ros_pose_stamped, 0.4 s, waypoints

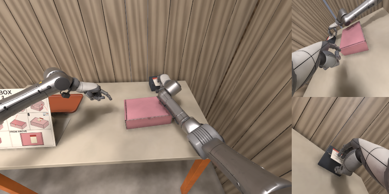R 935 -132 860, 55 7 -83, 82 12 56, 38, tips 14 23 134, 25 78 136, 6 78 135, -11 79 131. L 672 244 926, 5 -7 -100, -53 84 -9, 0, tips 27 -85 102, 31 -118 131, 5 -44 70, -11 -41 63. Base. Head -2 39. Camera 142 -1 1400, 77 -2 -64, -3 -100 0
right_pose: {position: {x: 0.9351, y: -0.1324, z: 0.8600}, orientation: {x: 0.627, y: 0.722, z: 0.219, w: 0.193}}
right_gripper: {position: 0.0384}
right_thumb: {thumb_x: 0.0141, thumb_y: 0.0232, thumb_z: 0.1342}
right_index: {index_x: 0.0248, index_y: 0.0778, index_z: 0.1356}
right_middle: {middle_x: 0.0063, middle_y: 0.0778, middle_z: 0.1351}
right_ring: {ring_x: -0.0115, ring_y: 0.0786, ring_z: 0.1315}
left_pose: {position: {x: 0.6720, y: 0.2437, z: 0.9257}, orientation: {x: -0.278, y: 0.959, z: -0.043, w: 0.013}}
left_gripper: {position: 0.0000}
left_thumb: {thumb_x: 0.0272, thumb_y: -0.0853, thumb_z: 0.1016}
left_index: {index_x: 0.0310, index_y: -0.1182, index_z: 0.1311}
left_middle: {middle_x: 0.0053, middle_y: -0.0435, middle_z: 0.0702}
left_ring: {ring_x: -0.0106, ring_y: -0.0409, ring_z: 0.0632}
base: {forward: 0.0000, left: 0.0000, turn_left: 0.000}
head: {pan: -0.031, tilt: 0.688}

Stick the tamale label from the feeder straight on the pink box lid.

right_pose: {position: {x: 0.9557, y: -0.1291, z: 0.8602}, orientation: {x: 0.627, y: 0.721, z: 0.220, w: 0.194}}
right_gripper: {position: 0.0316}
right_thumb: {thumb_x: 0.0141, thumb_y: 0.0267, thumb_z: 0.1337}
right_index: {index_x: 0.0248, index_y: 0.0753, index_z: 0.1351}
right_middle: {middle_x: 0.0063, middle_y: 0.0768, middle_z: 0.1351}
right_ring: {ring_x: -0.0115, ring_y: 0.0756, ring_z: 0.1315}
left_pose: {position: {x: 0.6721, y: 0.2438, z: 0.9257}, orientation: {x: -0.278, y: 0.959, z: -0.042, w: 0.013}}
left_thumb: {thumb_x: 0.0271, thumb_y: -0.0850, thumb_z: 0.1019}
left_index: {index_x: 0.0314, index_y: -0.1191, index_z: 0.1306}
left_middle: {middle_x: 0.0056, middle_y: -0.0428, middle_z: 0.0693}
head: {pan: -0.030, tilt: 0.689}
